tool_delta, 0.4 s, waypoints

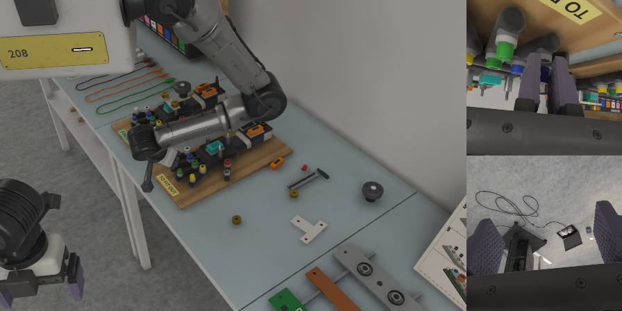R -295 622 386, 0 100 0, 99 0 12, 94. L -185 895 978, 27 82 50, -88 0 48, 12. Base. Camera 958, 0 67 74, 100 1 0

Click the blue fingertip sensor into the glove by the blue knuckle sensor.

L506500508500500500489 B500500500
